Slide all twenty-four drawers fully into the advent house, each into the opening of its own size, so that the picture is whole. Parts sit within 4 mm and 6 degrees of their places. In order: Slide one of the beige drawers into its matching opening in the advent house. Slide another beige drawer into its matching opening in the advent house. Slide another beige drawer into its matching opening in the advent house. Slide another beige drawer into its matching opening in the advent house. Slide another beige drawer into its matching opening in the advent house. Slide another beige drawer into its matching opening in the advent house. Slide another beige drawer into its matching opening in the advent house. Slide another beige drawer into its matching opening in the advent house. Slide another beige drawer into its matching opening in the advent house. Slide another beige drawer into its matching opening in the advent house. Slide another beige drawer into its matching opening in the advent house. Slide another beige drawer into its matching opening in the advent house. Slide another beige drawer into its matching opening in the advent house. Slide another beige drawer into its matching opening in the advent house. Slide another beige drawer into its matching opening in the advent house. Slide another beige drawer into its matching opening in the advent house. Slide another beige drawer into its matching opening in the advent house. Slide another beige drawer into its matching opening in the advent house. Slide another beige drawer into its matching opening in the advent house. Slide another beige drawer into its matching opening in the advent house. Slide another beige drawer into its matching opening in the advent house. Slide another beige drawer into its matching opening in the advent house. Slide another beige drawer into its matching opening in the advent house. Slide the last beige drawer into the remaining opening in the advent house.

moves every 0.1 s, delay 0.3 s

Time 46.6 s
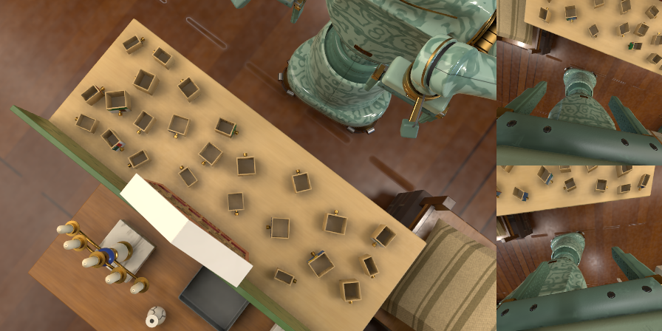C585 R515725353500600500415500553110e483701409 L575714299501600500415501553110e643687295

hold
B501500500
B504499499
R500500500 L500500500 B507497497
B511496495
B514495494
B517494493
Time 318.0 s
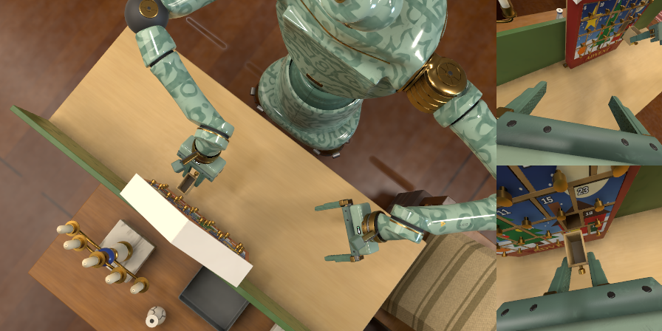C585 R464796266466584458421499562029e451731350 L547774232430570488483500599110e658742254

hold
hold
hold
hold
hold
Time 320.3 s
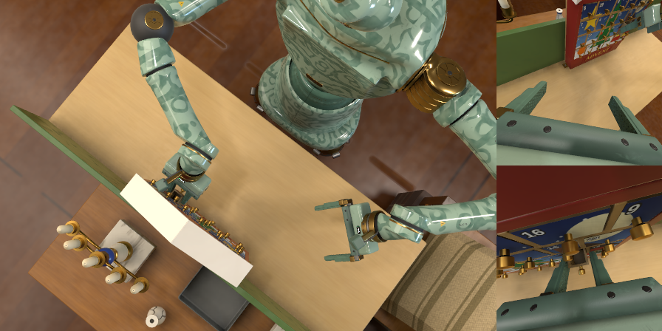C585 R456796257465584458422499562036e453733346 L547774232430570488483500599110e658742254

R510498513
R506497508499500500500
R502498503499500500482
R501499501
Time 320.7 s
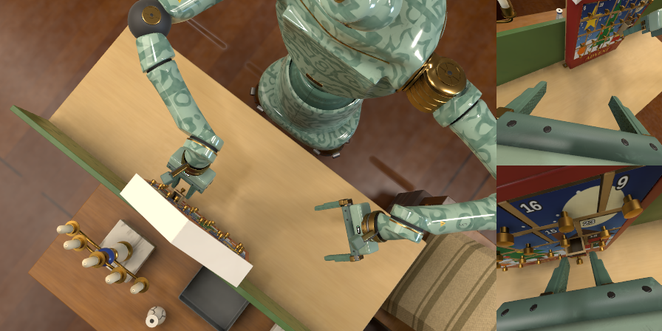C585 R460795262465583457421499562036e452731349 L547774232430570488483500599110e658742254

R501499501
R501499501
hold
hold
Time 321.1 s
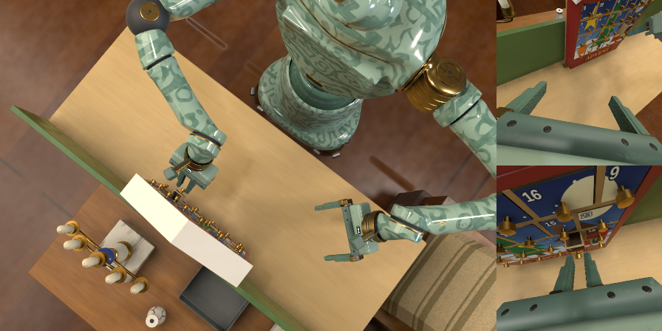C585 R461795263465583456421499562018e451731350 L547774232430570488483500599110e658742254

R497500496
R493499491
R491499488
R491499488
R492499491
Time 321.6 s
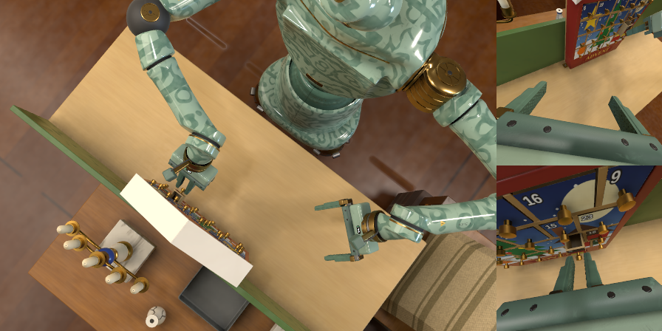C585 R460795262465583457421499562018e451731350 L547774232430570488483500599110e658742254

R495499494
R498499497
R500500500
R505500508
